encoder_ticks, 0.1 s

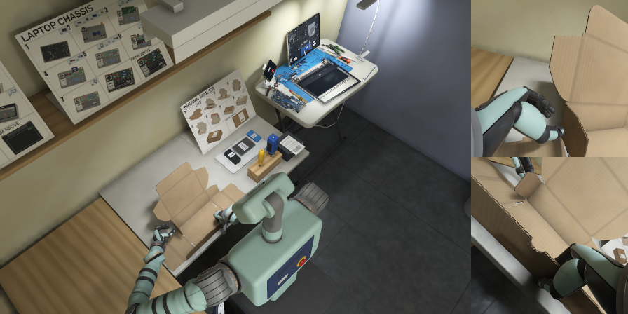R joints 18 15 -48 118 33 -116 90, 351 -40 15, -12 0 -99, 99 5 -12, 0, tips 13 27 103, 17 36 103, 4 37 102. L joints 34 61 -61 101 20 -8 123, 479 160 46, 6 -87 -49, -97 -16 16, 25, tips 13 -20 104, 17 -57 105, 3 -58 105. Torso joints 250. Base. Camera -245 435 1597, 43 -40 -81, -68 -74 1
2253,2216,1506,3388,2421,730,3068,0,13,27,103,17,36,103,4,37,102,2435,2746,1353,3199,2274,1955,3442,25,13,-20,104,17,-57,105,3,-58,105,250,0,0,2048

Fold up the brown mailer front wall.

2251,2223,1494,3374,2409,753,3070,0,18,61,84,14,14,89,4,29,97,2435,2822,1322,3200,2298,2024,3434,25,12,-20,104,18,-57,105,4,-58,105,249,0,0,2048
